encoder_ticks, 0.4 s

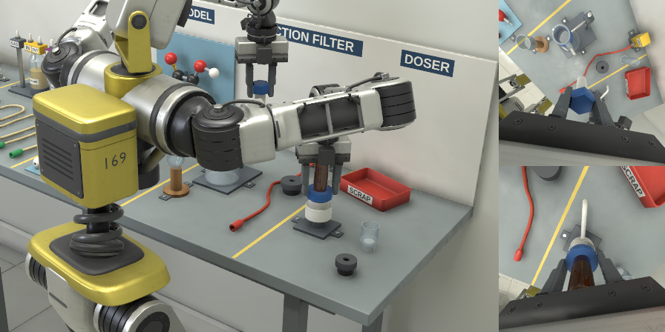R joints 99 31 -113 100 -85 71 -167, 440 -120 99, 0 0 -100, 80 -60 0, 55. L joints 122 23 -111 93 -61 82 -63, 440 71 272, 0 0 -100, 81 -59 1, 36. Torso joints 394. Base. Camera -757 -1086 884, 64 63 -43, 71 -70 3
3174,2403,762,3181,1081,2853,145,55,3434,2305,789,3106,1353,2980,1333,36,394,0,0,2048

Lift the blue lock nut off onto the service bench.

3269,2417,799,3194,1169,2928,253,43,3435,2305,789,3106,1353,2980,1333,0,394,0,0,2048
